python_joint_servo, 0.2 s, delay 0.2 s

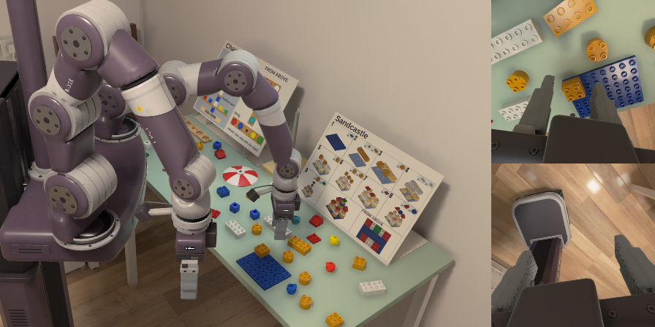R joints 24 -5 19 135 0 31 -24, 270 -283 319, -1 0 -100, 0 -100 0, 94. L joints -11 74 -14 95 0 25 12, 505 106 90, -1 0 -100, 3 -100 0, 44. Torso joints 809. Base. Camera 286 -995 1057, 8 82 -56, 100 -5 7
right.servo_j([0.418, -0.082, 0.327, 2.351, -0.006, 0.549, -0.414])
right.gripper.move(0.094)
left.servo_j([-0.184, 1.291, -0.246, 1.663, -0.003, 0.438, 0.217])
left.gripper.move(0.044)
torso.move(0.809)
base.move(0.000, 0.000, 0.000)

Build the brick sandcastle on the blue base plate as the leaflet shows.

right.servo_j([0.419, -0.084, 0.327, 2.353, -0.006, 0.548, -0.415])
left.servo_j([-0.142, 1.427, -0.289, 1.362, -0.013, 0.637, -0.309])
